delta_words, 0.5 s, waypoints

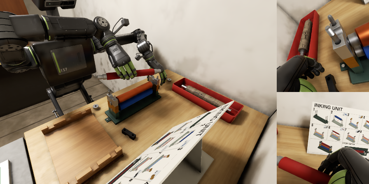R -21 291 534, 40 90 16, 39 -1 -92, 24, tips 15 29 124, 21 67 125, 4 67 125, -13 65 122, -28 65 109. L 121 455 732, -1 100 1, -88 -1 48, 75, tips 15 -2 125, 21 -91 125, 4 -91 126, -13 -92 122, -27 -90 109. Base. Camera 1321, 2 60 80, 100 -3 0

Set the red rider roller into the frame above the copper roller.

R right 19 down 32 away 21 ccw 17 tipright 1 close 15t502527490i499484495m500491497r501497499l501498500 L right 0 close 1t500500500i500500500m500500500r500500500l499497499 B500500500
